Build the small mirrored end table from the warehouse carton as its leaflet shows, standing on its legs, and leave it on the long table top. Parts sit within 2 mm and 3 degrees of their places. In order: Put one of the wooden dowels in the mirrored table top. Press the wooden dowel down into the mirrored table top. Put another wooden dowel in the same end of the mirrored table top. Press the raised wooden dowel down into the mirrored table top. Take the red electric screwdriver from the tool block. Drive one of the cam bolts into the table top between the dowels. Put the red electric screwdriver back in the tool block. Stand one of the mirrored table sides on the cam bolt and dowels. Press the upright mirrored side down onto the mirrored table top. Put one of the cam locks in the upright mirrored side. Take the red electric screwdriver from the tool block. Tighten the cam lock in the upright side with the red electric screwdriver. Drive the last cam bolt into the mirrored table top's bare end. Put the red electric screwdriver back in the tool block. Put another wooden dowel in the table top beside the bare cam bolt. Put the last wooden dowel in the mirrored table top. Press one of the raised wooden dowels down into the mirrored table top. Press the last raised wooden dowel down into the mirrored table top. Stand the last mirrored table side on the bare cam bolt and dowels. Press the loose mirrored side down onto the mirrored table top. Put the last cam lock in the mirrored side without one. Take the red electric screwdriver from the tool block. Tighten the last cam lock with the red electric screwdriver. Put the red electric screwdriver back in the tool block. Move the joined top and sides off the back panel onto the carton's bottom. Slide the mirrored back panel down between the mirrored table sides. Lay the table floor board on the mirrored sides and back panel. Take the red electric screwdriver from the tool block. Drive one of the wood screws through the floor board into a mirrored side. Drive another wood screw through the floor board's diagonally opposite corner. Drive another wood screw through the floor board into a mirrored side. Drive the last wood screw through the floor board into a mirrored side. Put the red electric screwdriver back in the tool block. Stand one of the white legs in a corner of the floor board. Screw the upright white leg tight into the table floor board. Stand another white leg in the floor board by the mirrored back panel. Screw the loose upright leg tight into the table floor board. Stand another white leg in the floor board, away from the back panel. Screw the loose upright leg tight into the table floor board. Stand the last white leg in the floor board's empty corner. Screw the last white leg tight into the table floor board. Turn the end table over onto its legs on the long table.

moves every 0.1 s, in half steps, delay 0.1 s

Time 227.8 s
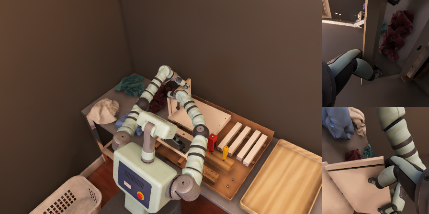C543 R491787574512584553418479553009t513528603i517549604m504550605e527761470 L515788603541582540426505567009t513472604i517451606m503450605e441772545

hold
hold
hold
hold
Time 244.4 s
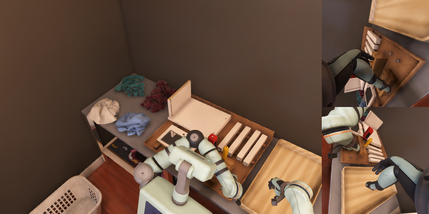C543 R597766387500600501492499600034t512516605i518563605m503563605e597756299 L558811427465587535435504424061t513510603i513411604m505463562e517748451

hold
hold
hold
hold
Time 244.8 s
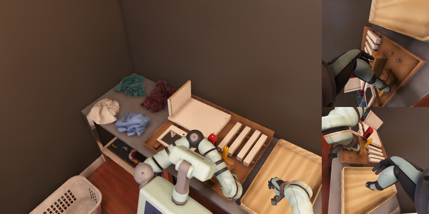C543 R597766387500600501492499600034t512516605i518563605m503563605e597756299 L558811427465587535435504424061t513510603i513411604m505463562e517748451

L502508505t500494501i500502501e503506499
L506520510t500488501i500507501e504512500
L513536518t500485501i500512501e507524504
L519552525499500502500t500487500i500512500e509538509
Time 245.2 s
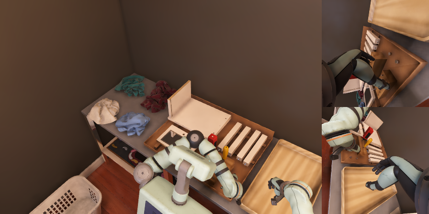C543 R597766387500600501492499600034t512516605i518563605m503563605e597756299 L559814429465587535435504424050t513502605i513417605m505463562e517748451

L519558525t500488500i500512500
L516556521500502500500t500487500i500513500
L509548513t500486500i500513500
L504536506t500490500i500512500
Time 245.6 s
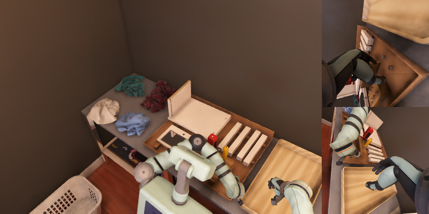C543 R597766387500600501492499600034t512516605i518563605m503563605e597756299 L563827434463586535434502425026t513487605i513433605m505463562e519757453

R496496498 L499522502t500489498i501512498m500500499
L498512499t500502500i500501500m501500500
Lt500499500i500503500
Lt502480493i503520493m500500499
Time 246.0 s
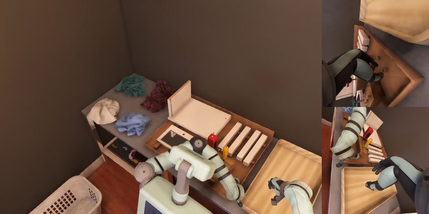C543 R597766387500600501492499600034t512516605i518563605m503563605e597756299 L564832434464586535434503425013t513479604i513442605m505463562e520762453

Lt500499500i500501500m500500501
hold
Lt499511503m500500501
hold
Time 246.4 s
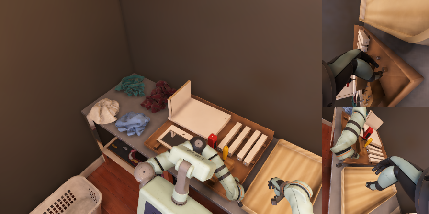C543 R597766387500600501492499600034t512516605i518563605m503563605e597756299 L564832434464587535434503425009t513475604i513445605m506463563e520763453

hold
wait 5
L496502500
L495508502
L495506502
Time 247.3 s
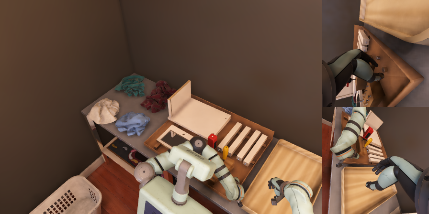C543 R597766387500600501492499600034t512516605i518563605m503563605e597756299 L564833434464587535434503425013t513479604i513443605m505463563e520763453

L496502500498500499500
L496504500e501518507
L498508499
L498508499
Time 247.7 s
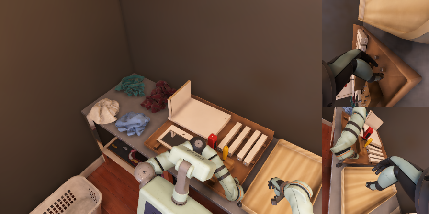C543 R597766387500600501492499600034t512516605i518563605m503563605e597756299 L563835434464587534434502425013t513479604i513443605m505463563e520765454

L498504499
hold
hold
hold
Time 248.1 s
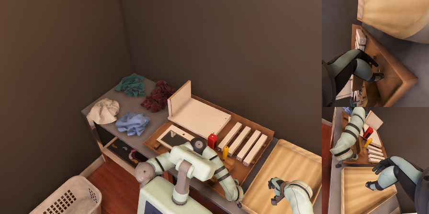C543 R597766387500600501492499600034t512516605i518563605m503563605e598757300 L564836434464587534434502425013t513479604i513443605m505463563e520766454

hold
Lt500494500i500503500
hold
Li500503500
Lt500495500i500503500
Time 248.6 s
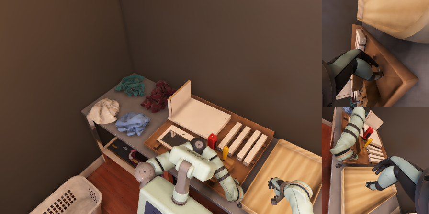C543 R597766387500600501492499600034t512516605i518563605m503563605e598757300 L564836434464587534434502425008t513474605i513445605m505463563e520766454

Lt500496500i500503500
Lt500496500i500503500
Lt500499500
Lt500496499i500503499m500500499
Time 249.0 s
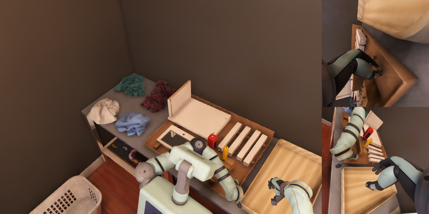C543 R597766387500600501492499600034t512516605i518563605m503563605e598757300 L564836434464587534434502425003t513471605i513447605m505463563e520766454

Lt501493497i501506498m500500497
hold
Lt501493498i501506498m500500497
Lm500500497
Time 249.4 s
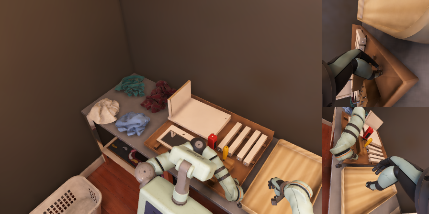C543 R597766387500600501492499600034t512516605i518563605m503563605e598757300 L564836434464587534434502425002t513470604i513448605m505463560e520766454

hold
Lm500500497
hold
L496494500
L496488500t500494498m500500498
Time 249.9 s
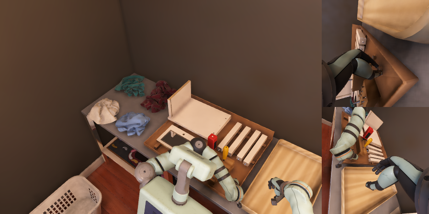C543 R597766387500600501492499600034t512516605i518563605m503563605e598757300 L564836434464587534434502425002t513470604i513448605m506463556e520766454

L497476501
L495462502498500499500
L490446506493500492500
L482428513484498483500e462460550
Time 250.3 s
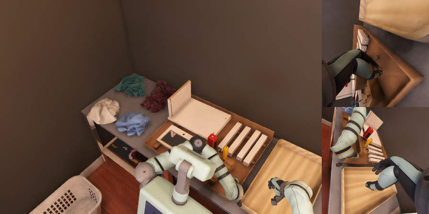C543 R597766387500600501492499600034t512516605i518563605m503563605e598757300 L563832435464587534434502425002t513470604i513448605m506463555e519762455

L471414522477498475500e441462574
L464404527471500468500
L463400531467500463500
L462398532465498463500
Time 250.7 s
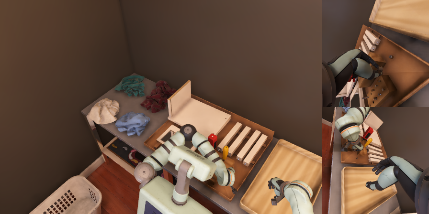C543 R597766387500600501492499600034t512516605i518563605m503563605e597756299 L559814438482597518434502425002t513470604i513448605m506463555e506753469

L461402530466498465500e392498578
L463408529468498466500e399514564
L470422525472498471500
L478444518480500481500
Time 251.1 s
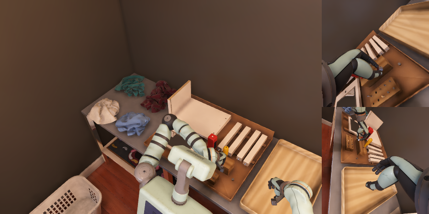C543 R597766387500600501492499600034t512516605i518563605m503563605e597756299 L552794444510599493435501424002t513470604i513448605m506463555e483751486

L487468509489500490500
L494486504496500496500
hold
hold
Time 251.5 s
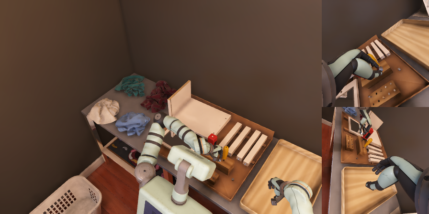C543 R597766387500600501492499600034t512516605i518563605m503563605e597756299 L549786446520597483435500424002t513470604i513448605m506463555e474751490

hold
hold
B501503500
B503511500
B506523500
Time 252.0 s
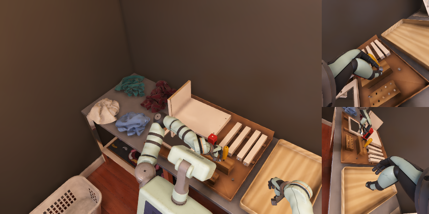C543 R597766387500600501492499600034t512516605i518563605m503563605e597756300 L549786446519597483435500424002t513470604i513448605m506463555e474752490

B510534500
B513544500
B515552500
B516557500
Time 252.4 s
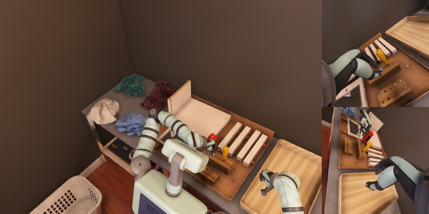C543 R589766399500600501492499600034t512516605i518563605m503563605e589756312 L541786459519597483435500424002t513470604i513448605m506463555e465752503

B516560500
B516560500
B516556500
B515551501
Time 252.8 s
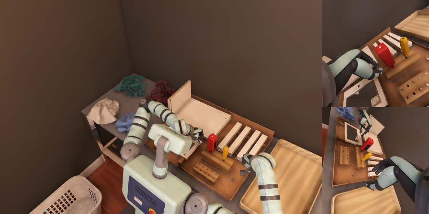C543 R572766424500600501492499600034t512516605i518563605m503563605e570756339 L523786484520597483435500424002t513470604i513448605m506463555e447751530

B512544501
B509534500
B506523500
B503511500
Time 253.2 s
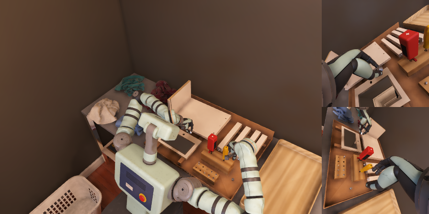C543 R562766439500600500492500600034t512516605i518563605m503563605e562756351 L513786499520597483435500424002t513470604i513448605m506463555e439751541

hold
hold
hold
hold
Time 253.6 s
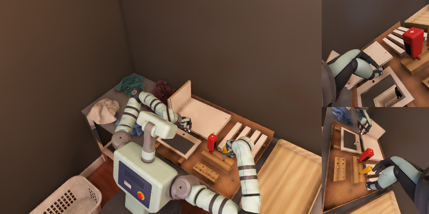C543 R561766440500600501492499600034t512516605i518563605m503563605e561756353 L513786500519597483435500424002t513470604i513448605m506463555e438751544

hold
hold
hold
Lt502494499
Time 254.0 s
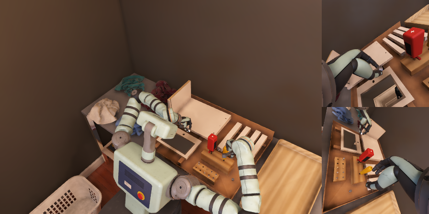C543 R561766441500600500492500600034t512516605i518563605m503563605e561756353 L512786500520597483435500424002t513470604i513448605m506463555e437752544

hold
hold
hold
hold
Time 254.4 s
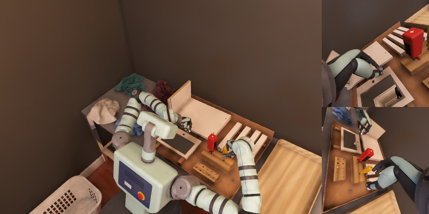C543 R561766441500600501492499600034t512516605i518563605m503563605e561756353 L513786500519597483435500424002t514470605i513448605m506463555e438752544

L484498510
L469500522
L449502540
L432504556t500493498
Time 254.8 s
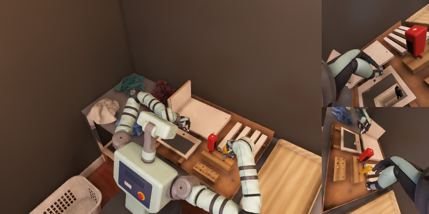C543 R561766440500600501492499600034t512516605i518563605m503563605e561756353 L510786503520597483435500424002t514470605i513448605m506463555e433752545

L422504566
L418506571
L420508572
L422508573
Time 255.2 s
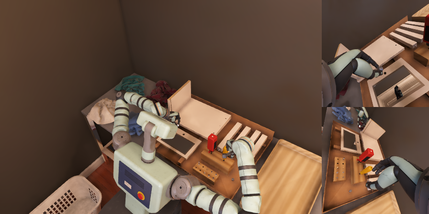C543 R561766441500600501492499600034t512516605i518563605m503563605e561756353 L492788518520597483435500424002t513470605i513448605m506463555e401758547

L424510576498500499500
L429512581496500496500
L433516585491500491500
L442518590488498488500
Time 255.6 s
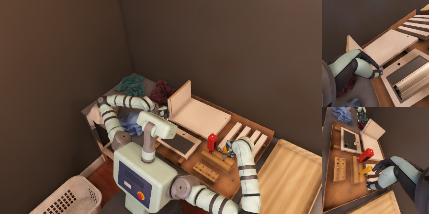C543 R561766441500600501492499600034t512516605i518563605m503563605e561756353 L477791533522596481435500424002t513470605i513448605m506463555e380758539

L454520593483498480500
L467524598479500474500
L485530602480500472500
L501534601481498471500
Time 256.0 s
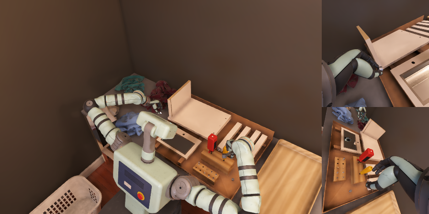C543 R561766441500600501492499600034t512516605i518563605m503563605e561756353 L468796554535589469435499424002t513470605i513448605m506463555e366752527

L522536596479498470500
L536538589478498471500
L551538581479498474500
L563536576481498475500
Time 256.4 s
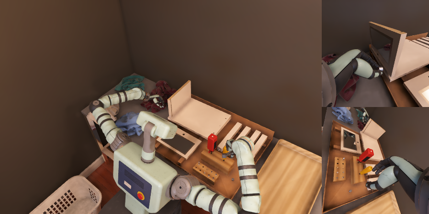C543 R561766441500600501492499600034t512516605i518563605m503563605e561756353 L472803576553573456436500423002t513470605i513448605m506463555e373763536

L570536570483500476500e584612546
L572534562485500477500e593618533
L565532544487498480500e590600520
L557526524489498486500e581574509
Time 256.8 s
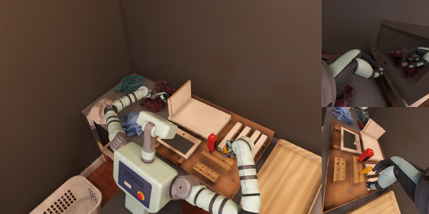C543 R561766441500600500492500600034t512516605i518563605m503563605e561756353 L486811592565555447437501423002t513470605i513448605m506463555e390786546

L546516503e557550502
L534510486497500496500e532534498
L523506480
L515502487501500498500
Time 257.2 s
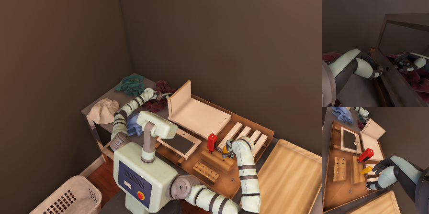C543 R561766441500600501492499600034t512516605i518563605m503563605e561756353 L495816595568548445437500422002t513470605i513448605m506463555e401798547

L508498493
hold
hold
hold
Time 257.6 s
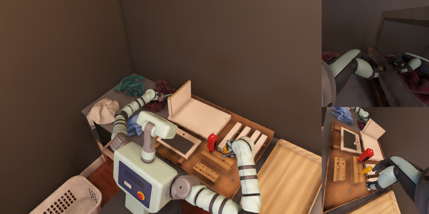C543 R561766441500600500492500600034t512516605i518563605m503563605e561756353 L498817594569548445437501422002t513470605i513448605m506463555e402799546

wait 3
L499496497
hold
L499496497t499493498
hold
hold
L500496496
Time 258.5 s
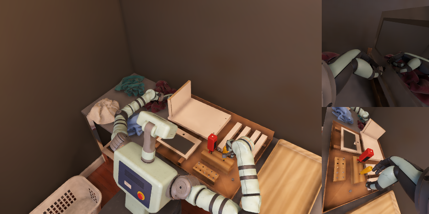C543 R561766441500600500492500600034t512516605i518563605m503563605e561756353 L498817594569548445437501422002t512470605i513448605m506463555e402799546

L502496492
L502498492
L502498492
L501496494
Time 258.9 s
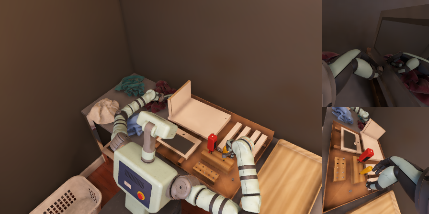C543 R561766441500600500492500600034t512516605i518563605m503563605e561756353 L498817593569548445437501422002t512470605i513448605m506463555e401799546

L502496496t502493498i501506499
L502496496
L503496495
L503496495
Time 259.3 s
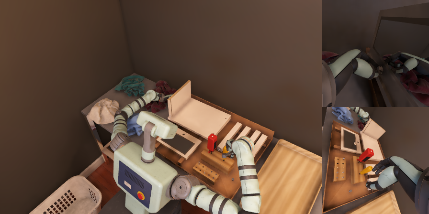C543 R561766441500600500492500600034t512516605i518563605m503563605e561756353 L499817592569548445437501422002t512470605i513448605m506463554e401799546

L503496495
hold
L502496496
hold
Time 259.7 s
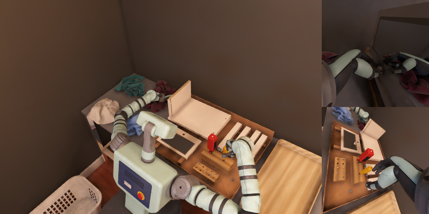C543 R561766441500600500492500600034t512516605i518563605m503563605e561756353 L499817591569548445437501422002t513470605i513448605m506463554e401799546

hold
hold
hold
hold
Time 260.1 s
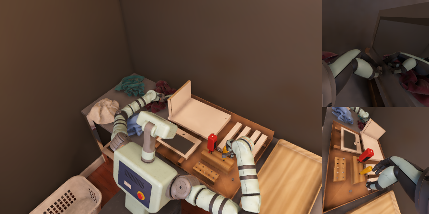C543 R561766441500600500492500600034t512516605i518563605m503563605e561756353 L500817591569548445437501422002t513470605i513448605m506463554e401799546

hold
L500498496
hold
hold
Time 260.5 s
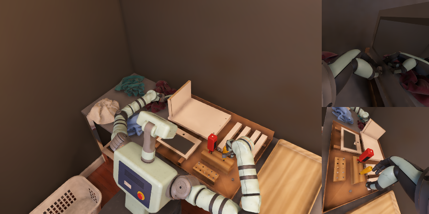C543 R561766441500600500492500600034t512516605i518563605m503563605e561756353 L500817591569548445437501422002t513470605i513448605m506463554e401799546

hold
Lt500496499i500504499
Lt500499500i500501500
Lt500501500i500499500
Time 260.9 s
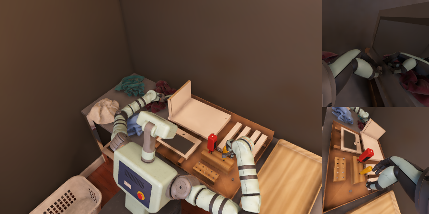C543 R561766441500600500492500600034t512516605i518563605m503563605e561756353 L500817591569548445437501422002t513470605i513447605m506463554e401799546

Lt500502500i500498500
Lt500502500i500498500
Lt500503500i500497500
Lt500510500i500492500m500500502
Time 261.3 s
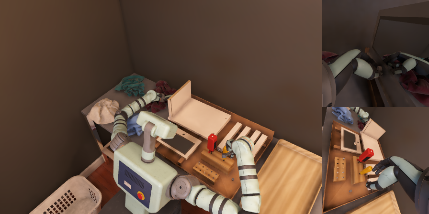C543 R561766441500600500492500600034t512516605i518563605m503563605e561756353 L500817591569548445437501422005t513472605i513446605m506463554e401799546

Lt500511500i500490500m500500504
Lt501510499i500490500m500500505
Lt501504500m500500505
Lt501500500i500496500m500500504
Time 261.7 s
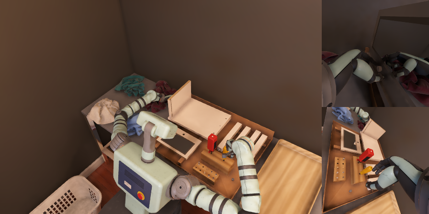C543 R561766441500600500492500600034t512516605i518563605m503563605e561756353 L500817591569548445437501422020t513482604i513437605m506463559e401799546

Lt500499500i500501500
Li500504500
L498496499
L496496500t500499500i500504500
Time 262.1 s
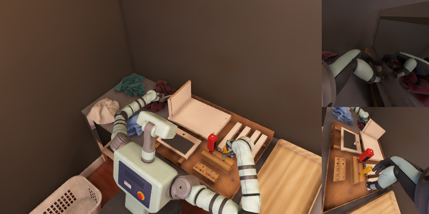C543 R561766441500600500492500600034t512516605i518563605m503563605e561756353 L500817591569548445437501422019t513482604i513437605m506463562e401799546

L490496506t500496500
L486496511t500492499i500505499m500500498
L485498508t500501500i500499500m500500501
L488498505t500502500i500500501
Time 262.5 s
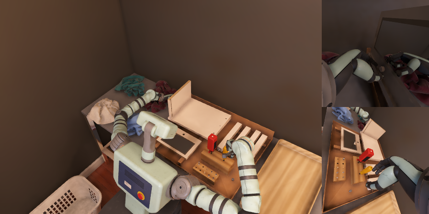C543 R561766441500600501492499600034t512516605i518563605m503563605e561756353 L497817593569548445437501422012t513477604i513441605m506463561e401799546

Li500499501
hold
Lt500501500
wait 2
L492488503
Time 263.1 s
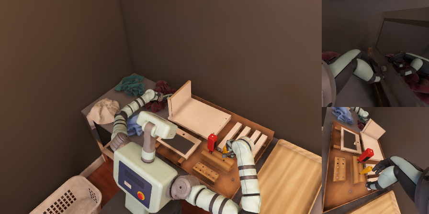C543 R561766441500600501492499600034t512516605i518563605m503563605e561756353 L497817594569548445437501422016t513481604i513440606m506463563e401799546

L486480506
L477470506500502500500
L465462503500504500500
L449464486503506504500e467490495
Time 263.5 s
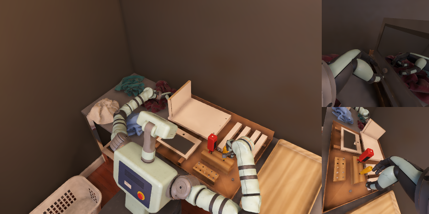C543 R561766441500600500492500600034t512516605i518563605m503563605e561756353 L493813595568548445437501423017t513481604i513440606m506463563e400797547

L436472466504510506500e445488489
L428480447505516507500e436488481
L426484434506520510500e432490475
L426484425510522512500e433486473
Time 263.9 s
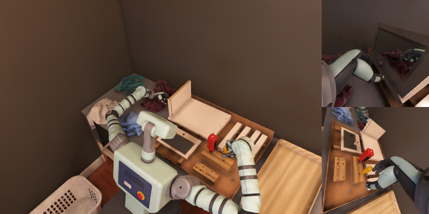C543 R561766441500600501492499600034t512516605i518563605m503563605e561756353 L479808587561553441430501428017t513481604i513440606m506463563e387794544

L430486421510524512500e436486471
L437484415511526514500e445484471
L442484411514528516500e452480472
L450484408517530515500e454472471
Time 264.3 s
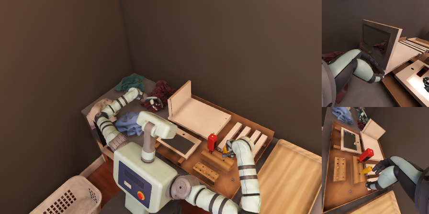C543 R561766441500600500492500600034t512516605i518563605m503563605e561756353 L464805569545564438419499441017t513481604i513440606m506463563e372789536

L459486402521534517500
L475486398526536520500
L487486395530538521500
L504486397532538520500
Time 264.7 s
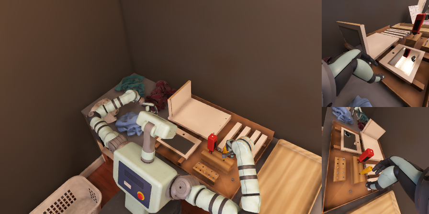C543 R560766441500600500492500600034t512516605i518563605m503563605e561756353 L456803548520580444408496462017t513481604i513440606m506463563e363781530

L521488403536538518500
L532490418536534513500e536428518
L534490432535530511500e543470530
Re503500504 L540492437536528509500e569532554
